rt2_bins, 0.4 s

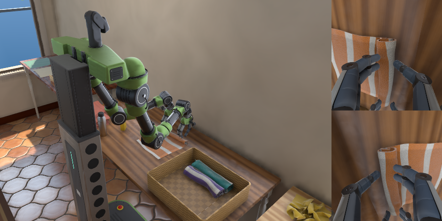R 567 -93 856, -24 0 -97, -97 1 24, 28, tips 0 -23 146, 12 22 147, -12 22 146. L 556 64 857, -23 0 -97, 97 -1 -23, 29, tips 0 23 146, 12 -23 147, -12 -23 147. Base. Camera -574 -1198 1920, 58 66 -48, 75 -66 1

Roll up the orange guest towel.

0 128 129 125 128 128 128 198 128 128 128 128 128 128 128 128 128 129 128 124 128 128 128 197 128 128 128 128 128 128 128 128 128 128 128 128
